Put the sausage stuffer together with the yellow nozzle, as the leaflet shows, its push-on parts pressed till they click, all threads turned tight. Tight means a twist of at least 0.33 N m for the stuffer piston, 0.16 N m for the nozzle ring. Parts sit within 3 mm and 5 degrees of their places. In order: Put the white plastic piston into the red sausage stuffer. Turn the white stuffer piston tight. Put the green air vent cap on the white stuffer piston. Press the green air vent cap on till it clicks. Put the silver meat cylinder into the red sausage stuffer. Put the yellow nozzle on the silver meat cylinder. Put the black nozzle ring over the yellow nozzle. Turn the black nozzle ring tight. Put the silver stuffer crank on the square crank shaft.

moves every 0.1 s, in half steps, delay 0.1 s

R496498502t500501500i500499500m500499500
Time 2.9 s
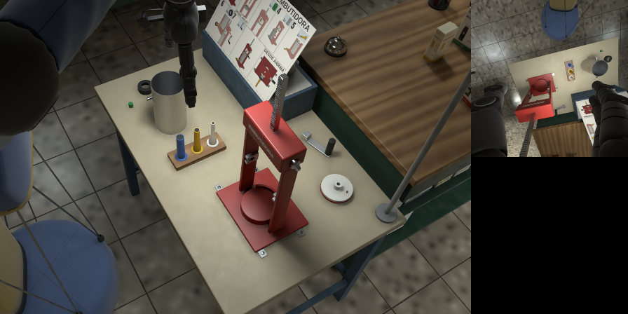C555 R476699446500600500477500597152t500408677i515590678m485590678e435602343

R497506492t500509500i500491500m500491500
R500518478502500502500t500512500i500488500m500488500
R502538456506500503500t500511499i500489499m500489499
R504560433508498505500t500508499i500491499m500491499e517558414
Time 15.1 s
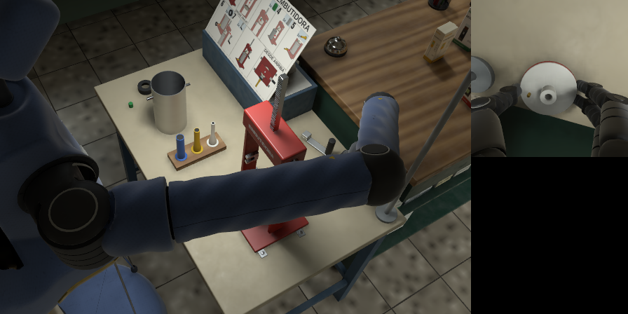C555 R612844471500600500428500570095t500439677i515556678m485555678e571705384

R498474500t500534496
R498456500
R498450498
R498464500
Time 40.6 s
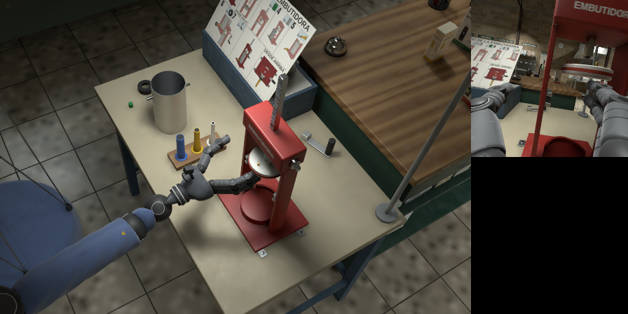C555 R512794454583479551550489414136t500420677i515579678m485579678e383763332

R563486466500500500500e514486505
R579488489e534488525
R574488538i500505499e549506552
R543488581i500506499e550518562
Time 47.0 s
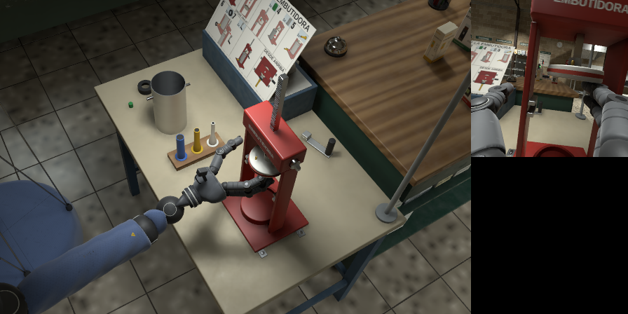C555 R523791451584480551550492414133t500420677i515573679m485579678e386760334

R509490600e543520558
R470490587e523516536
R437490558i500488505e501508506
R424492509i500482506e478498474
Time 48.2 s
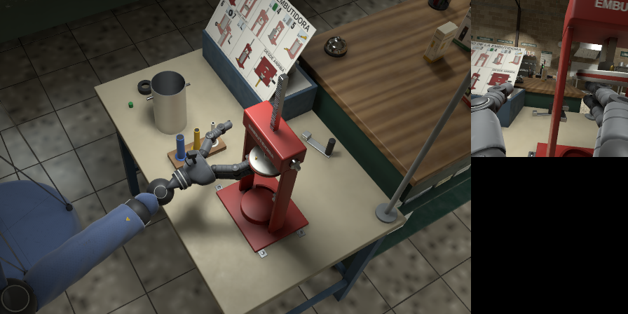C555 R513791464584480551550493414135t500420677i515576678m485579678e387763336

R454502438i500500499e460488457
R486490433i500503499e470472460
R520474434i500505499e479468468
R538466430i500505500e481464470
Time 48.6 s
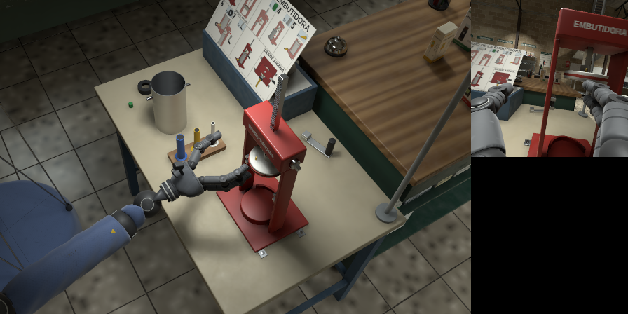C555 R506790452584479550549490414134t500420677i515573679m485579678e379760328

R542458430e483462471
R542454430i500502500e484464473
R551462445e497474488
R565472464e517486507
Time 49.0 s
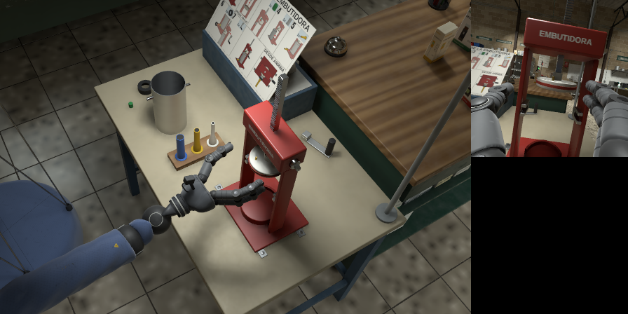C555 R514782436584479551549489414136t500420677i515578679m485579678e375752321

R556486479e519496512
R537494483e513498509
R518494474
R507496461t500505501
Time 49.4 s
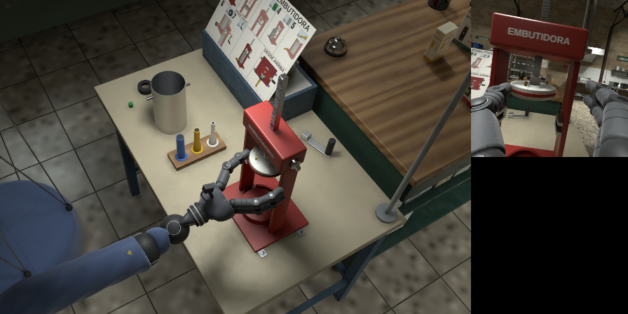C555 R526779429583479551550489414141t500416676i515578679m485579678e378749323

R510496455t500509502
R516498454t500512503
R515498467t500516504
R508498481t500521506
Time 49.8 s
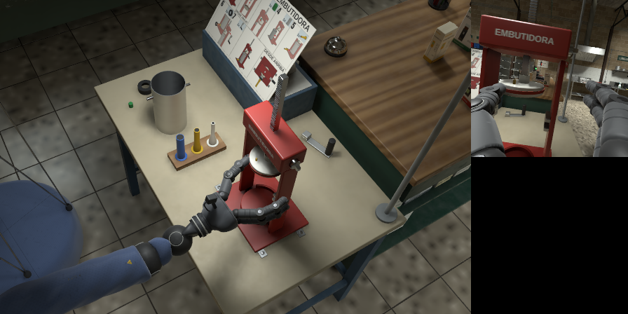C555 R528778421583479552551490415149t500407672i515578679m485579678e376748321

Rt500524506
Rt500526507
Rt500528507
Rt500529507
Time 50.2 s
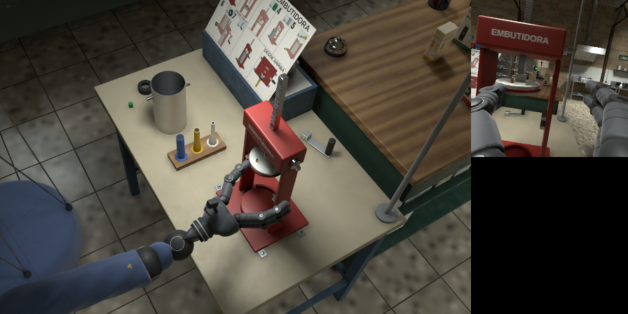C555 R528779419582479553552490415147t500409673i515578679m485579678e375748320

Rt500530506
Rt500531506
Rt500531505
Rt500531505
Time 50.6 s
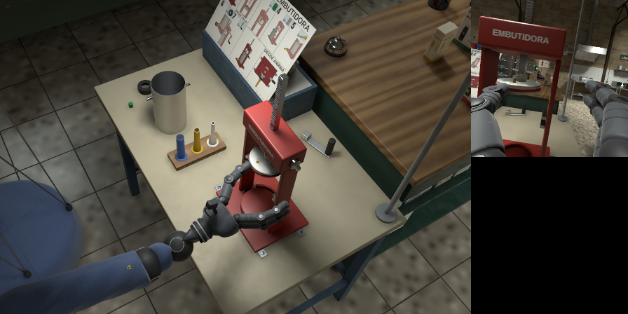C555 R528779419582480554553490416142t500414675i515578679m485579678e375748320

Rt500531504
Rt500525504m500499500
R503494488t500518502i500492500m500490500
R490494475t500516501i500490499m500488500e489496491
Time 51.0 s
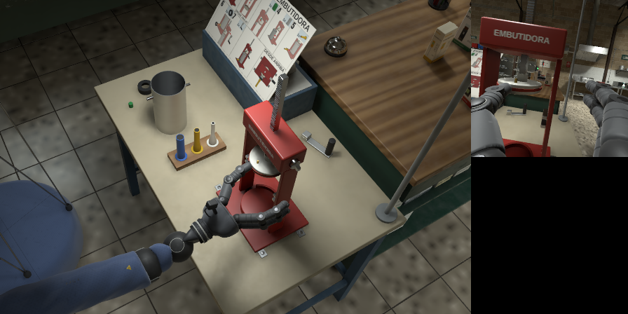C555 R527779419582480554553490416138t500418676i515578679m485578678e375748320

R467496469496508496500i500490500m500489500e474488478
R443496473490506495500t500506500i500489500m500489500e459486469
R425500497479502492500t500503500i500488500m500488500e457482468
R416504531469500487500t500503500i500489500m500488500e468480475
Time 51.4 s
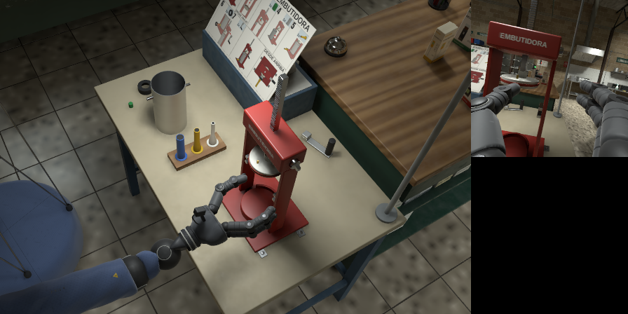C555 R519779413583481552550483415109t500433677i515565678m485563678e368744315

R417508558463498485500t500506500i500489500m500488500
R416510574458494484500t500508500i500488500m500488500
R415514580458492482500t500509500i500489500m500488500
R415516578460492481500t500509500i500488500m500488500e495488494
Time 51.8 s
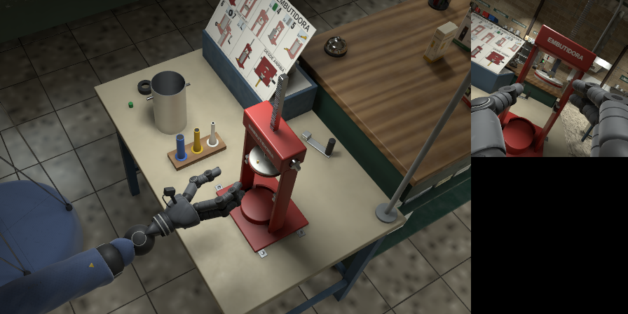C555 R500782427580489559548454426087t500440677i515550678m485548678e362740310

R413516578460492481500t500509500i500488500m500488500e498488496
R413516580462490481500t500509500i500488500m500488500e498496498
R413518580462488481500t500512500i500488500m500488500e502498502
R415518578464490481500t500512500i500487500m500488500e504500502
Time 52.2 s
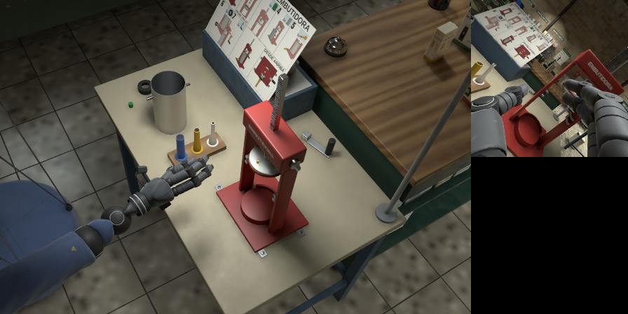C555 R482787444576497565543428446062t500451677i515537678m485534678e361738309

R413520578464488481500t500512500i500487500m500488500e508502505
R415522578466488481500t500512500i500494500m500494500e513508509
R416522578466488481500t500512500i500494500m500495500e517510513
R417522580466486479500t500513500e521510514
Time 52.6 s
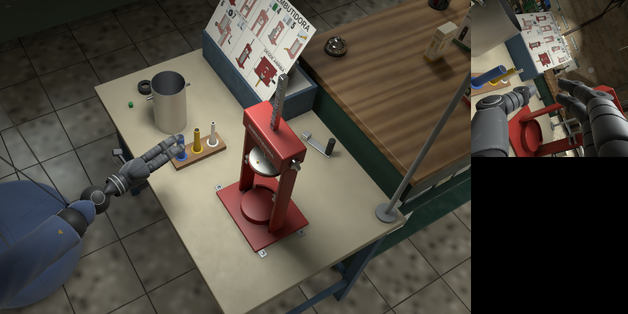C555 R463792462571505570535411472035t500466677i515524678m485523678e364740311

R417524580466484479500t500502499i500496499m500497499
R419526579466484479500t500501500i500498500m500499500
R419526581468484477500t500503499i500498499m500498499e535524529
R421526581468482475500t500510498i500494498m500495498e541522535
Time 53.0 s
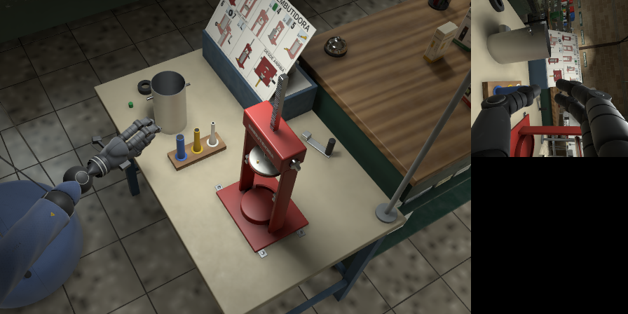C555 R446798480564514575521402500026t500472676i515521678m485520678e370744316

R423526583466480475500t500514496i500491497m500491497e546520540
R425528585466480475500t500501501i500502501m500502501e548526546
R429528587467478473500e551528554
R432532590465474471500i500506502e558524561
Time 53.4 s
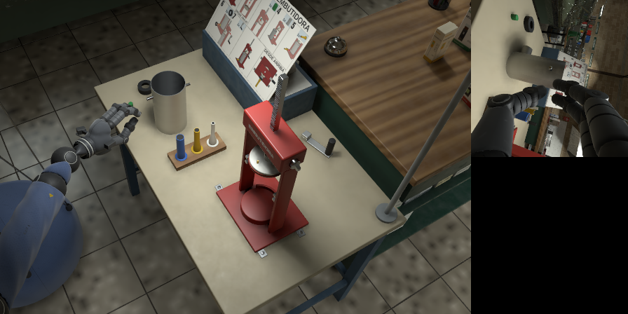C555 R429805499556523579500404528013t500481675i515517677m485517677e381751325

R436534594463472467500e565522573
R444534595465470465500e571512580
R456534598463464463500e580492589
R471538601460460459500e589474601
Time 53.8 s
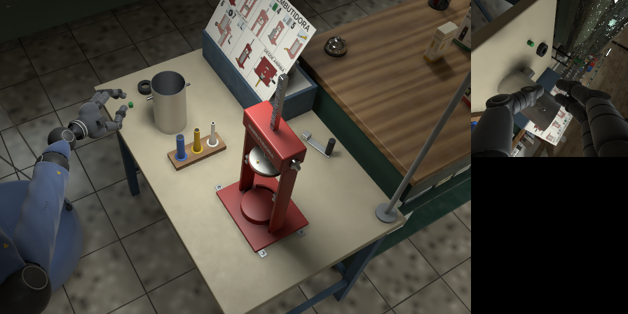C555 R417814521545533583467419550021t500478677i515521678m485521678e396757342

R491536599462456457500e592452608
R510532593464454457500e590428609
R520524570471462464500e570428590
R522514546480474476500
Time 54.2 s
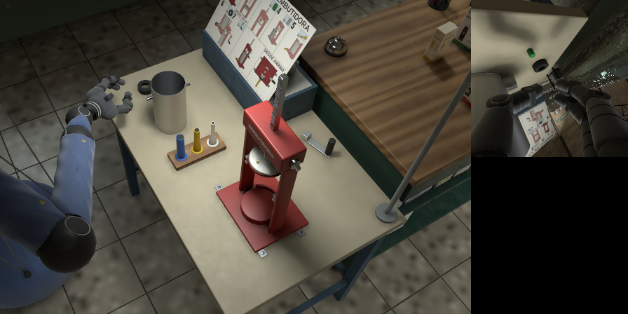C555 R417822542531544584429452551021t500478677i515521678m485521678e417749365

R514504523487486487500
hold
hold
hold
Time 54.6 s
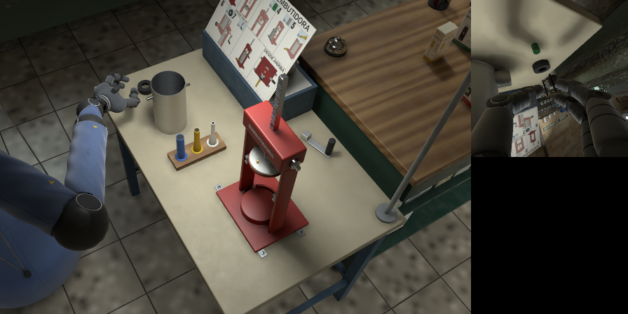C555 R420824546527549583421462548021t500478677i515521678m485521678e424742374

R500534502
R500568502500498502500e488546501
R498570500e488546503
R498556500e488540503
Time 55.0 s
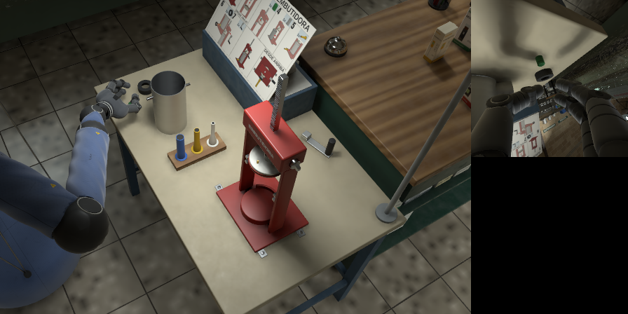C555 R420833546526549584421461547021t500478677i515521678m485521678e423747375

R496532500e492526501
R498508502e496510498
Re500498498
hold
